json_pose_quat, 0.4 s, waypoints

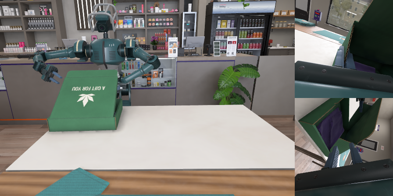R 479 -237 217, 44 81 -38, -16 49 85, 30. L 548 157 171, 99 10 10, 9 -99 10, 3. Base. Camera 1717 365 472, -95 -1 -30, -1 100 -2
{"right": {"position": [0.479, -0.237, 0.217], "rotation": [0.239, 0.047, 0.831, 0.501], "gripper": 0.030}, "left": {"position": [0.548, 0.157, 0.171], "rotation": [0.001, 0.665, 0.069, 0.743], "gripper": 0.003}, "base": [0.000, 0.000, 0.000]}

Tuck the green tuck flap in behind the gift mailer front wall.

{"right": {"position": [0.479, -0.234, 0.226], "rotation": [0.131, 0.084, 0.815, 0.559]}, "left": {"position": [0.549, 0.157, 0.170], "rotation": [0.001, 0.666, 0.070, 0.743], "gripper": 0.005}}
